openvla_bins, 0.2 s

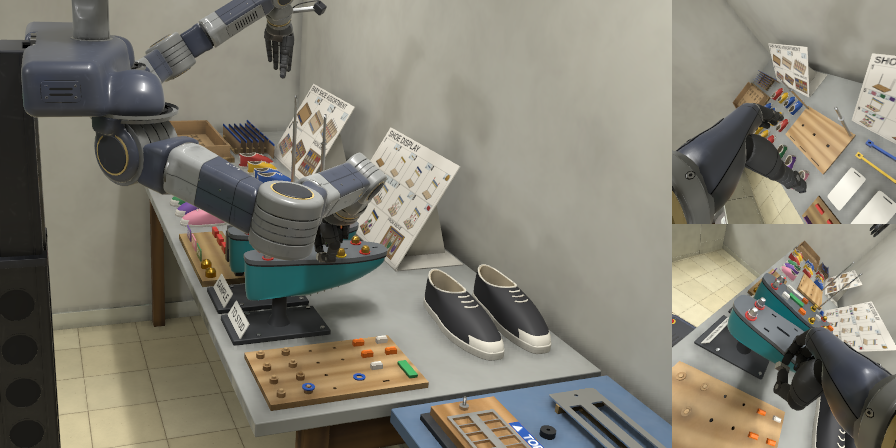R -23 69 1546, -7 92 38, -33 -39 86, 0, tips 18 34 106, 19 56 107, 7 44 66, -10 42 59, -22 41 53. L -133 -399 2075, -6 94 33, -1 33 -94, 96, tips 15 12 123, 21 -106 124, 4 -106 125, -13 -107 122, -28 -104 102. Base. Camera 753, 6 -94 -33

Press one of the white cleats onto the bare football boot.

105 113 151 129 128 128 2 128 128 128 128 128 128 128 128 128 128 128 128 128 128 128 128 128 128 128 128 128 255 128 128 128 128 128 128 128 128 128 128 128 128 128 128 128 128 128 128
